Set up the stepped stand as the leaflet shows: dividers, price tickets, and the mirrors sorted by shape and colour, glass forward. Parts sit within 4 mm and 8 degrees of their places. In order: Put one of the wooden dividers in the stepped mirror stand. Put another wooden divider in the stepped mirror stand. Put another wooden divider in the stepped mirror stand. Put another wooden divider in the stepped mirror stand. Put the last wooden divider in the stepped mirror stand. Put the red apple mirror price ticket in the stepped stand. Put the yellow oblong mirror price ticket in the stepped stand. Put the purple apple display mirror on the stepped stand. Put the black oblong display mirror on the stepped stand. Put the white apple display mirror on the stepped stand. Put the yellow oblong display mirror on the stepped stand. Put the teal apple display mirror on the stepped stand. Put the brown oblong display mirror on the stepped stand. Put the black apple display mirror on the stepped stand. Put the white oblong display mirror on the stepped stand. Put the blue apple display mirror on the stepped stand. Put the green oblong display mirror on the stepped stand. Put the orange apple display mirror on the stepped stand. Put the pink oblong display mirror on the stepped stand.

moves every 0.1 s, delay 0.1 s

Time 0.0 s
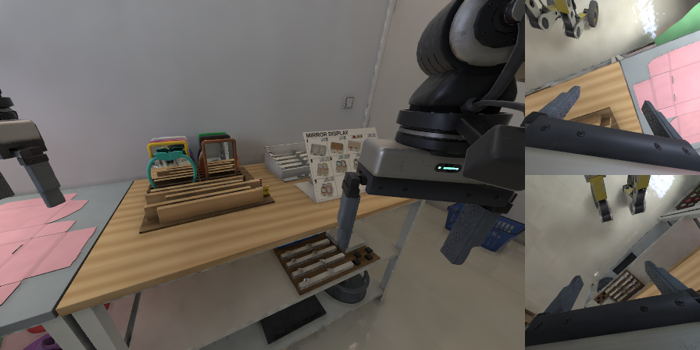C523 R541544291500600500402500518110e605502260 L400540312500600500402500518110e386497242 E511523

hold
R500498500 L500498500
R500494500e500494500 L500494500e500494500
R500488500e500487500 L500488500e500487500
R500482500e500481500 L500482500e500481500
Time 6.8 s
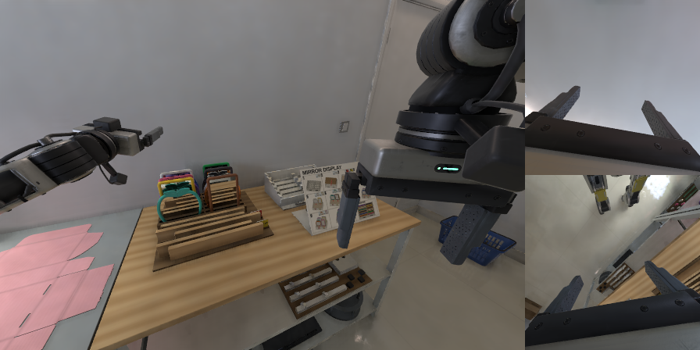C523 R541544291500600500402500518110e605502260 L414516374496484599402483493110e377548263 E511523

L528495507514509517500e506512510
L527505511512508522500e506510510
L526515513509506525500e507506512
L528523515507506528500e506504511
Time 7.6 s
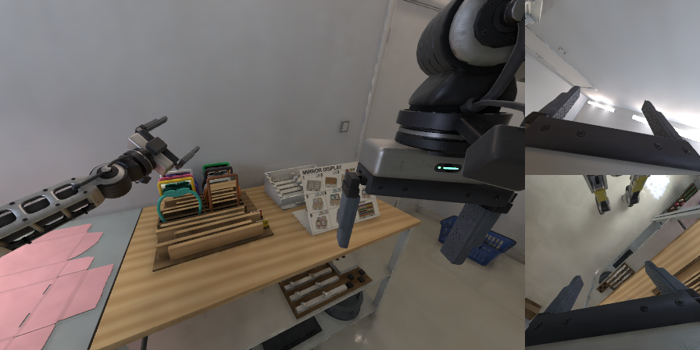C523 R541544291500600500402500518110e605502260 L440527383540472587435424505110e383554273 E511523

L502531501485514515500
L494515492482514505500
L490503483481515499500
L490494476482517496500
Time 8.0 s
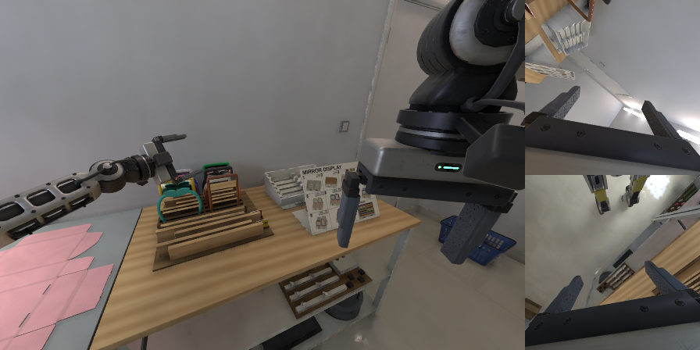C523 R541544291500600500402500518110e605502260 L442541385561501579460414532110e383551274 E511523

L490487470483518495500
L490481464485519494500
L489476458487520493500
L487472453489522493500
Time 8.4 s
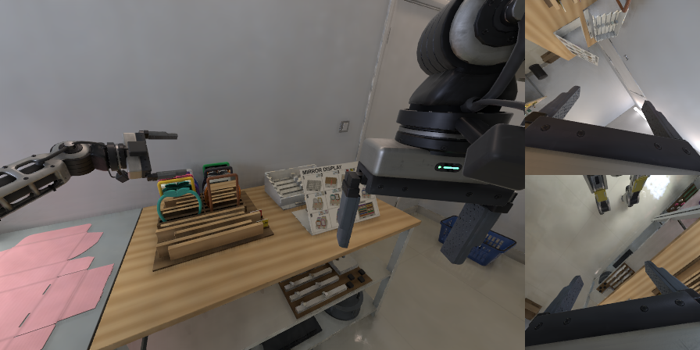C523 R541544291500600500402500518110e605502260 L438536372579513559466429562110e380547271 E511523

L485468449492523493500e495490491
L482466444494524493500e494488490
L478465439496525493500
L474464435499526493500
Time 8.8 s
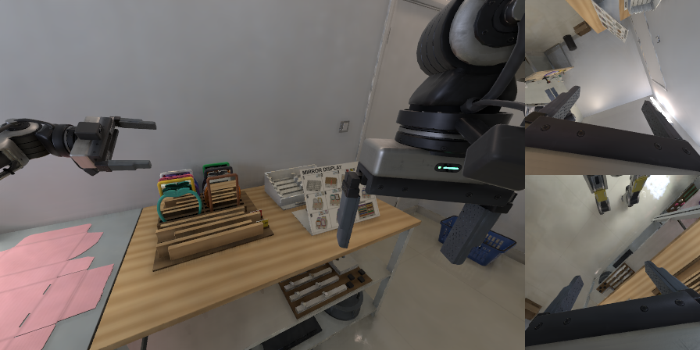C523 R541544291500600500402500518110e605502260 L432524350595510529482441579110e378542266 E511523

L471462432502527492500
L472455433507531486500
L480447448512533474500
L489445475513531463500
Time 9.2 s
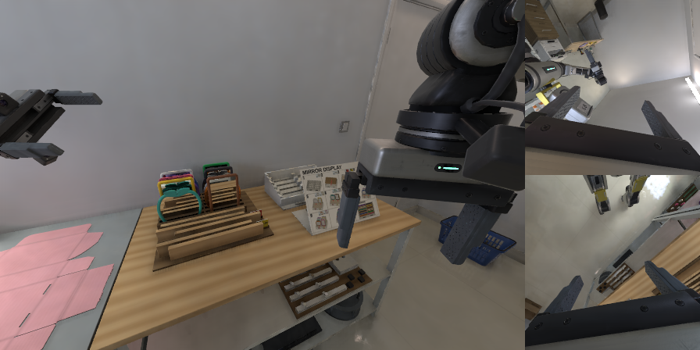C523 R541544291500600500402500518110e605502260 L420506322599496490506439579110e377540264 E511523

L490449497510528457500
L484456508506525454500
L475467514502524453500
L466479522499524452500
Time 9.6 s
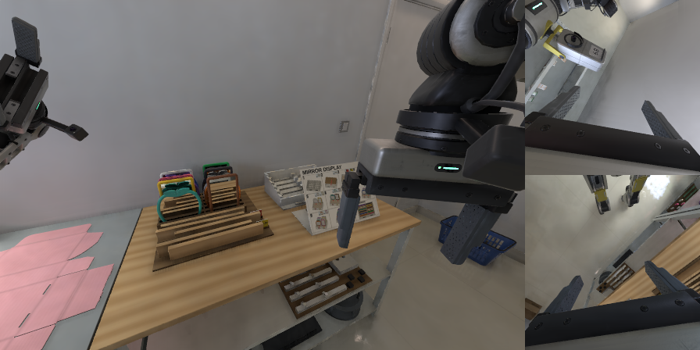C523 R541544291500600500402500518110e605502260 L415485316570451449496425566110e386545281 E511523

L460493531497523452500
L458509539494523452500
L460524546492523452500e543519527
L464537550492523453500
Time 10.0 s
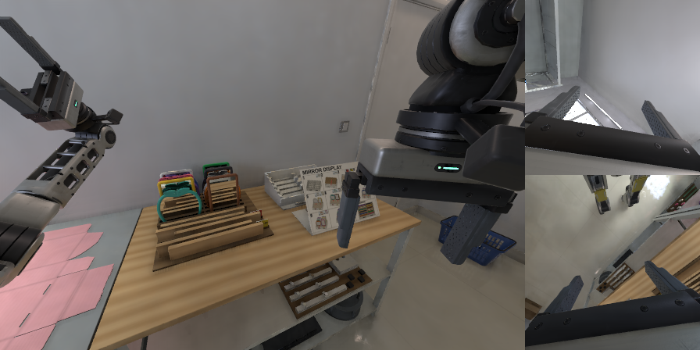C523 R541544291500600500402500518110e605502260 L398482328504423437470439573110e402553297 E511523

L469540545495521456500
L474529525502516465500e541504517
L478509500510509476500e531495513
L479497484514504484500e522490510
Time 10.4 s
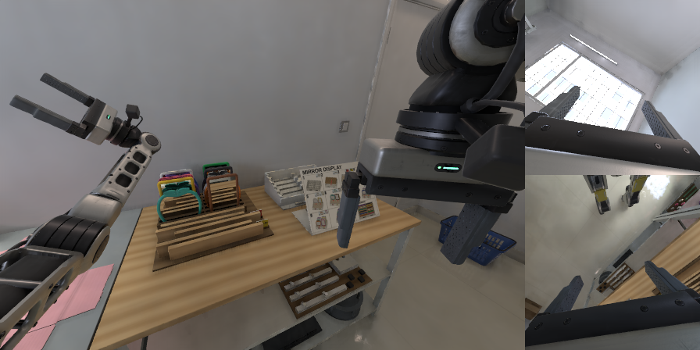C523 R541544291500600500402500518110e605502260 L384496343443438447463462585110e420558306 E511523

L480494479515501488500e518486509
L481498479514499489500e517485508
L482503481513498489500e517484507
L483506483512499488500e516484506
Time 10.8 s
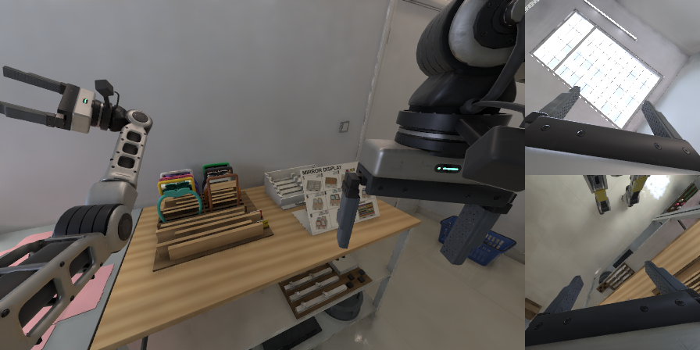C523 R541544291500600500402500518110e605502260 L376495335431463437456452576110e429552310 E511523

L484510486510499488500e516485505
L486513488509499489500e515485505
L488516491508499489500e515486503
L490517493507500489500e515486503
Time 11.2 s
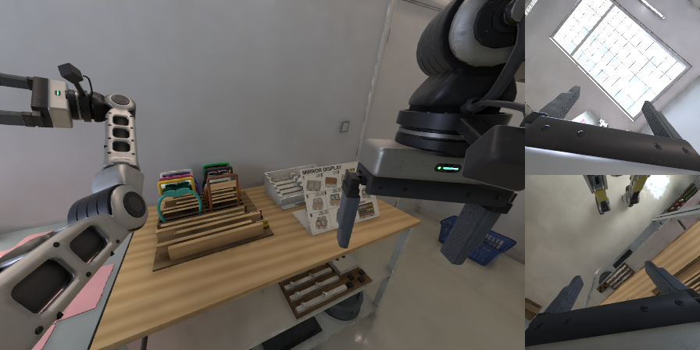C523 R541544291500600500402500518110e605502260 L369498329428486432446449567110e435546312 E511523

L493519496506500489500e515486502
L495520499506501490500e515486502
Re500499499 L498521502505501490500e514486501
L500522503504501490500e514486500
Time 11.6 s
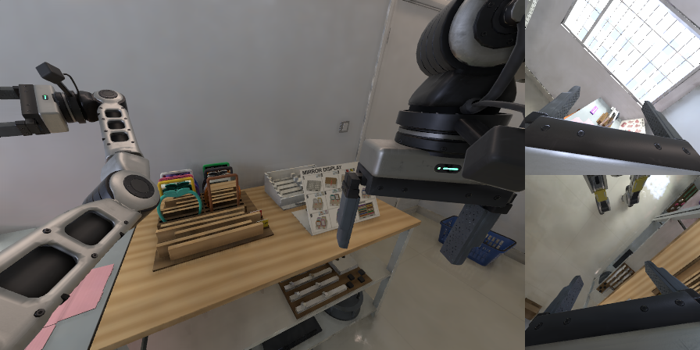C523 R541544291500600500402500518110e605502260 L366507327427504431439452562110e442540313 E511523

L502522505503502490500e514486500
L504521507503503490500e514486499
L505522508503503490500e511488499
L506524507503503490500e511489499
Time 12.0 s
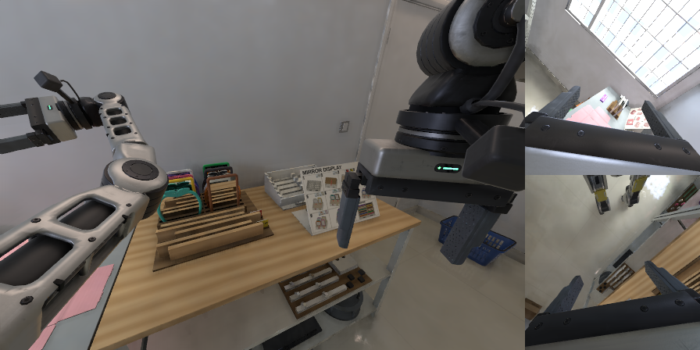C523 R541544291500600500402500518110e605502260 L366516329427518434434458562110e448534313 E511523

L506526505504502488500e510486498
L507529503506501485500e507484498
L507531501508500482500e502482498
L509534500509499479500e499482497
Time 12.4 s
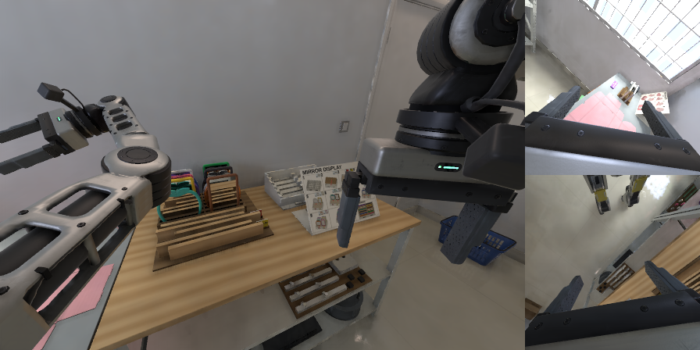C523 R541544291500600500402500518110e605502260 L369527331430535438429466561110e452529312 E511523

L512535501510498477500e496481496
L515534502511498477500e496481496
L518531503511498477500e497482495
L522528504510499477500e498483495
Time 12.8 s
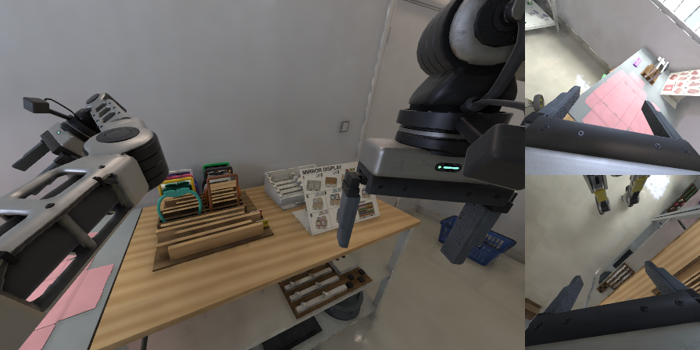C523 R541544291500600500402500518110e605502260 L374541332447564444419482556110e451521311 E511523

L524524506509499478500e496484495
L525520507508499480500e496485495
L526516508508500481500e497486495
L527514508507500482500e497487495
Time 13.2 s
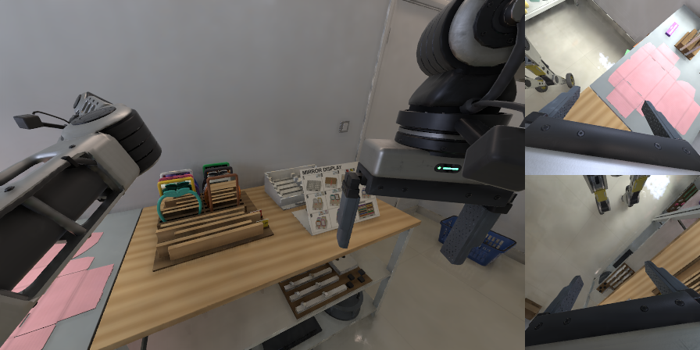C523 R541544291500600500402500518110e605502260 L384552334472584454415501553110e450514309 E511523

L527511508507500482500e497488495
L526508508506500483500e497489494
L525505507506501485500e497489495
L525503507505501486500e498490495
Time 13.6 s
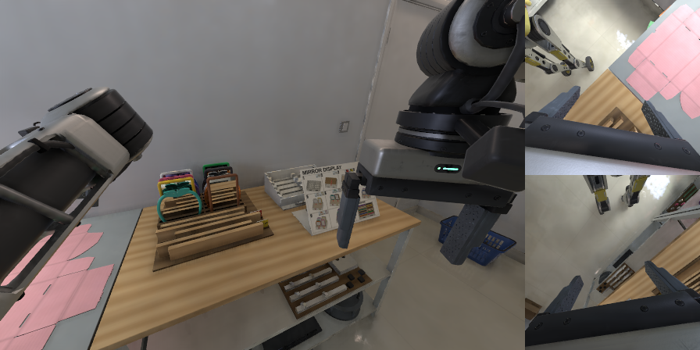C523 R541544291500600500402500518110e605502260 L395557338495593463418517555110e448509307 E511523

L524501507505501487500e498490496
L521501506504501489500e498492496
L519500505503501490500e498493496
L517499504503501491500
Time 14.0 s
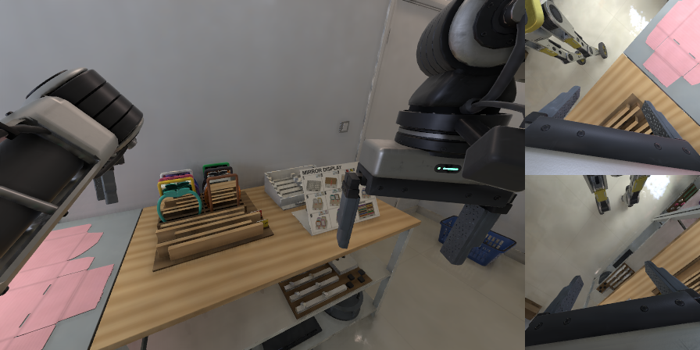C523 R541544291500600500402500518110e605502260 L405558341512595470423528558110e448505305 E511523

L515498504503501492500
L514498503503501493500
L511498503502501494500
L509499502501501495500
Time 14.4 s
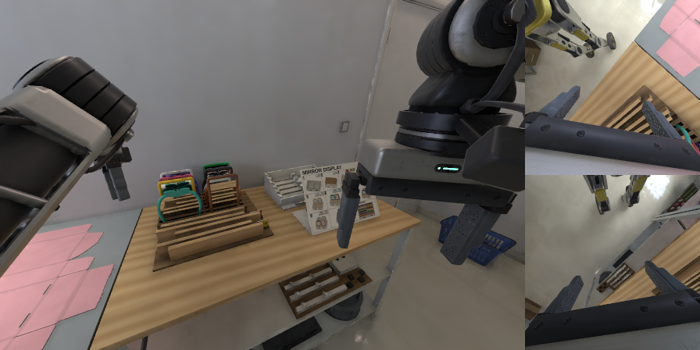C523 R541544291500600500402500518110e605502260 L412557342523594474428534560110e448503303 E511523

L506499501501500497500
L504499501501500498500
L503499501
hold
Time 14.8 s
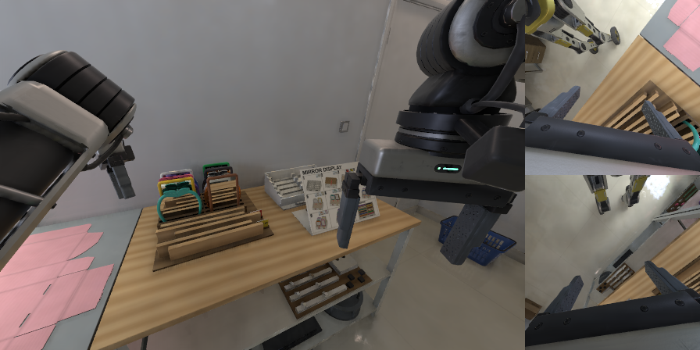C523 R541544291500600500402500518110e605502260 L415557343528593475430537561110e448502303 E511523

hold
hold
B501500498
B503500492
B505500482
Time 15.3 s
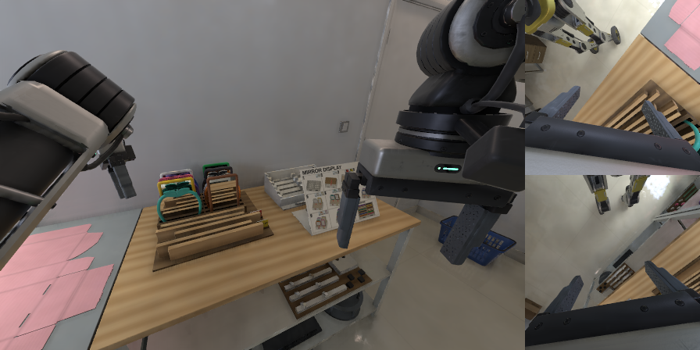C523 R541544291500600500402500518110e605502260 L415557343528593475431537562110e448502303 E511523

B509500472
R501500500 B512500462
L501500501 B515499453
B517499445
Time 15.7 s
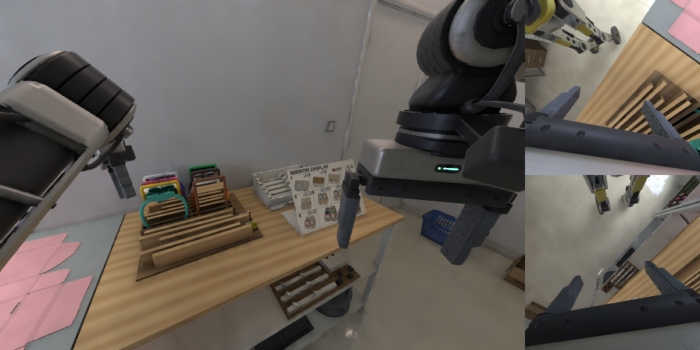C523 R541544291500600500402500518110e605502260 L415557343528593475431537562110e448502303 E511523

L502500500 B520499438
R501500500 B522499432
L501500501 B523498427
B524498423
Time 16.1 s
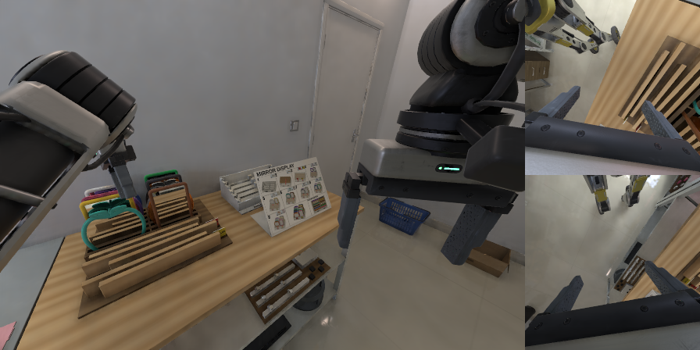C523 R541544291500600500402500518110e606502260 L416557343528593475431537562110e448502303 E511523

R501500499 B525498420
L500500500 B526498419
B526498419
B525498420
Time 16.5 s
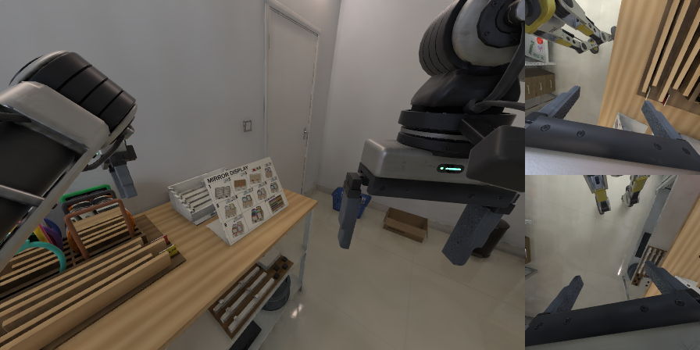C523 R541544290500600500402500518110e606502260 L416557344528593475431537562110e448502303 E511523

B524498422
B523498425
B522499430
B520499436
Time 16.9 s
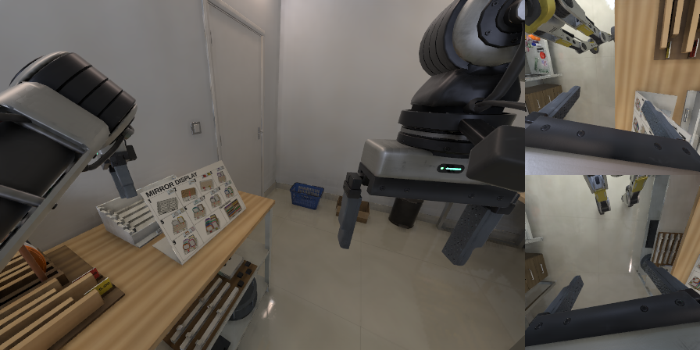C523 R541544290500600500402500518110e606502260 L416557344528593475431537562110e448502303 E511523

B518499444
L499500499 B515499452
B512500460
R499500500 B510500469
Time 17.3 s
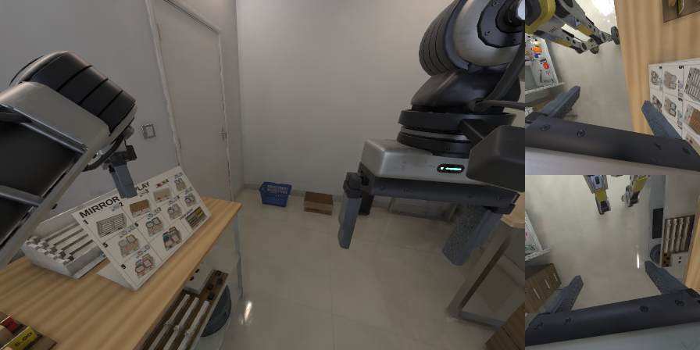C523 R541544290500600500402500518110e605502260 L416557343528593475431537562110e448502303 E511523

L499500499 B507500479
L499500499 B503500490
R499500500 L499499499 B503500499
B510500507
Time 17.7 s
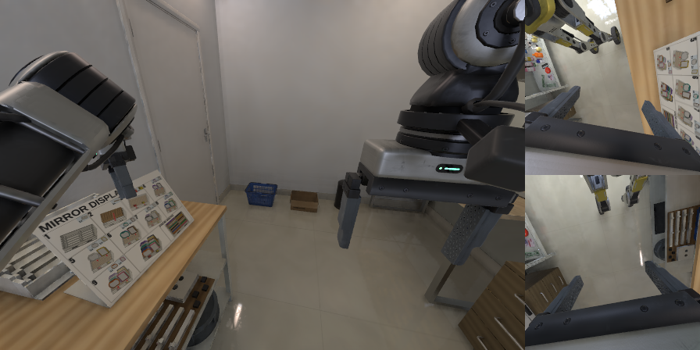C523 R541544291500600500402500518110e605502260 L415557343528593475431537562110e448502303 E511523

B520500514
L500502503 B530501521
B540501527
L499501500 B548501533
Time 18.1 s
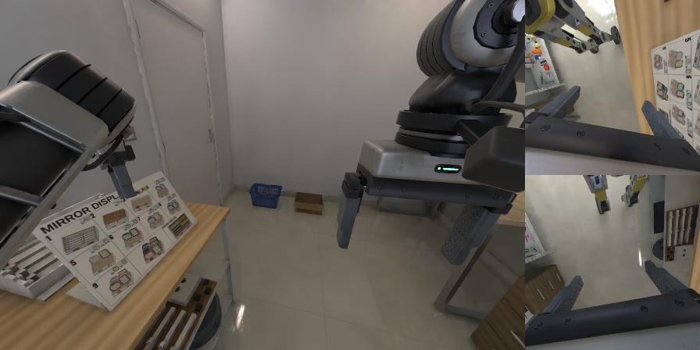C523 R541544291500600500402500518110e605502260 L415557343528593475430537562110e448502303 E511523

B555502538
B560503542
R499500501 B564503545
B567503547
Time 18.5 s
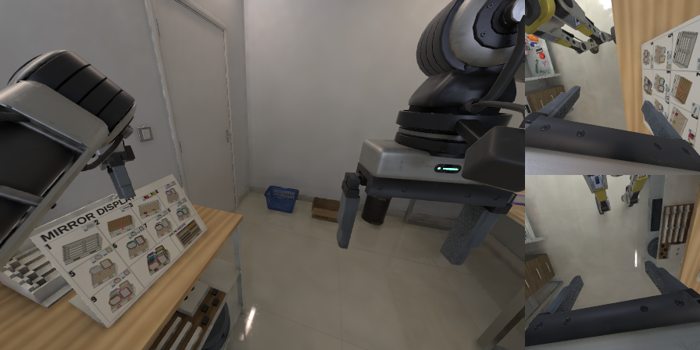C523 R541544291500600500402500518110e605502260 L415557343528593475431537562110e448502303 E511523

L499500500 B569503549
B569503549
B568503547
B565503545
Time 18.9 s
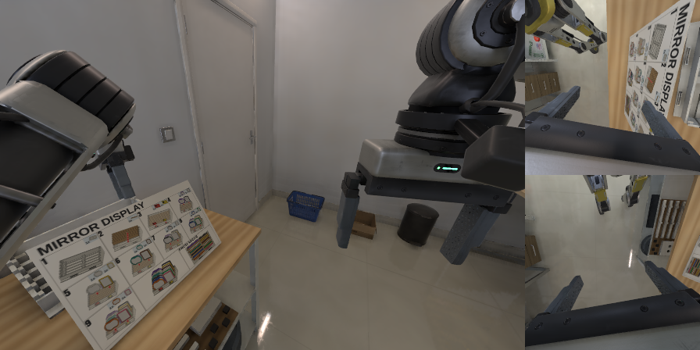C523 R541544291500600500402500518110e605502260 L415557343528593475430537562110e447502303 E511523

B560502542
B554502539
B548501534
B540501528
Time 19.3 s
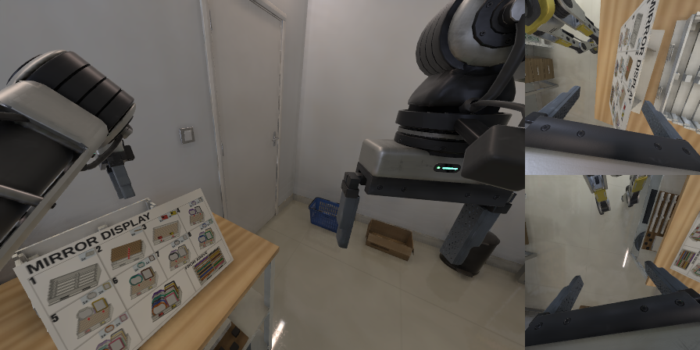C523 R541544291500600500402500518110e605502260 L415557343528593475431537562110e447502303 E511523

B531501521
L501499499 B521501515
L501499499 B511500508
hold
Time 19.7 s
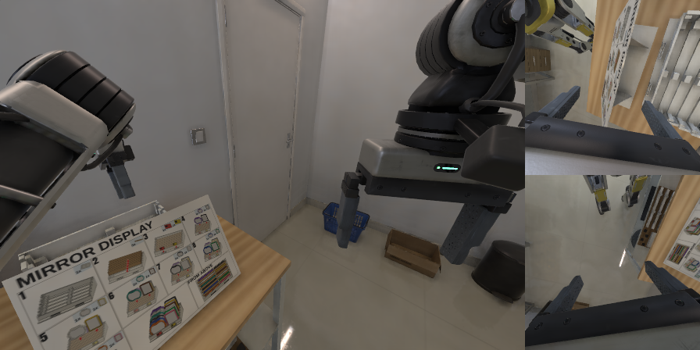C523 R541544291500600500402500518110e605502260 L415557343528593475431537561110e448502302 E511523

hold
R501500499
hold
hold
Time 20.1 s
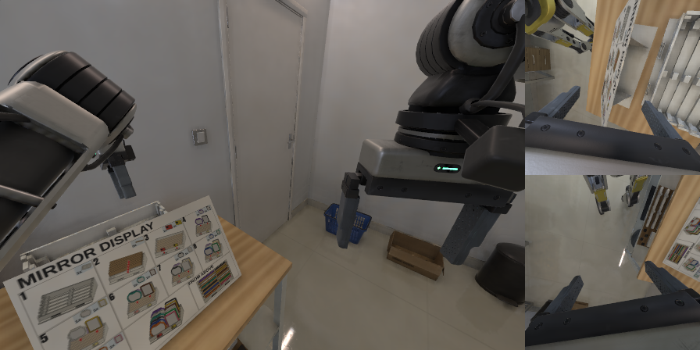C523 R541544291500600500402500518110e605502260 L415557343528593475431537562110e448502303 E511523

R500500500
hold
hold
E508500
E531501
